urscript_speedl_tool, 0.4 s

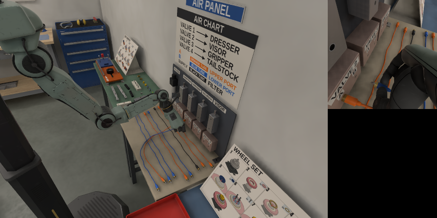R 114 847 925, 24 91 34, 42 22 -88, 0, tips 23 41 128, 25 67 131, 8 54 75, -14 51 67. Base. Camera 889, 0 60 80, 100 -1 0

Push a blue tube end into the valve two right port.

speedl(in_tool([0.023, -0.002, 0.010, 0.00, -0.01, 0.05]), a=5)
rq_move(255)
set_thumb([-0.001, 0.011, -0.004])
set_index([0.001, -0.010, -0.005])
set_middle([0.000, -0.002, 0.006])
set_ring([0.000, 0.000, 0.003])
set_base([0.000, 0.000, 0.000])
